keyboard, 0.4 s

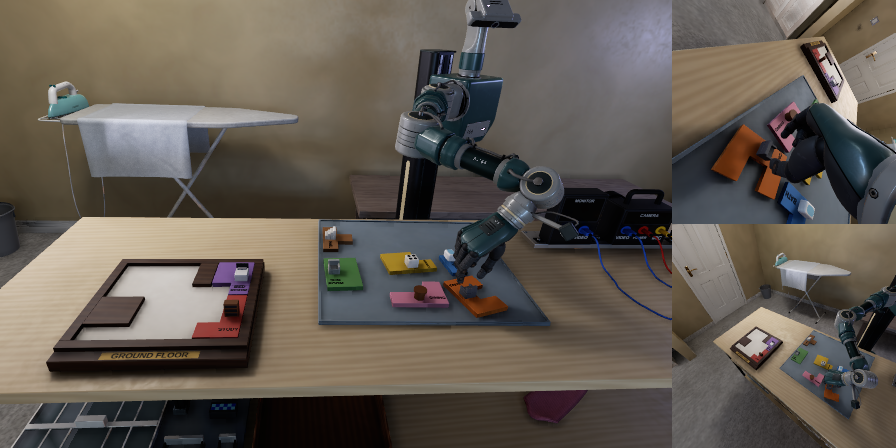R 303 462 692, -6 98 17, -93 0 -36, 22, tips 15 21 124, 15 73 126, 7 44 74, -10 40 66, -21 39 60. Base. Camera 531, 2 45 89, 100 -4 0

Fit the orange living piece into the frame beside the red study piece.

> f26 w1 x7 thumb 0 5 0 index 0 -6 0
